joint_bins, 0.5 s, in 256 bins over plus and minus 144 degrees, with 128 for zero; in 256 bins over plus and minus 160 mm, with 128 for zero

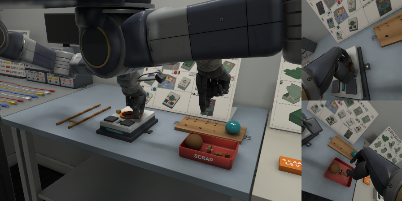R joints 97 100 -87 133 74 -57 45, 370 -294 153, 0 0 -100, 100 0 0, 12, tips 15 28 124, 15 66 126, 6 44 74, -10 40 66, -21 39 59. L joints 0 67 -87 97 32 -108 105, 424 -48 46, -1 0 -100, -95 -30 1, 5, tips 17 -33 106, 18 -60 108, 7 -45 62, -10 -43 56, -22 -42 51. Torso joints 519. Base. Camera -270 -466 382, 83 45 -32, 48 -88 0

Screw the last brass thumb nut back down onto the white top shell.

128 128 128 128 128 128 128 32 128 128 128 128 128 128 128 128 128 128 128 128 128 128 128 128 128 128 128 128 128 128 28 129 134 130 127 119 131 128 128 128 128 128 128 128 128 128 128 128 128 128
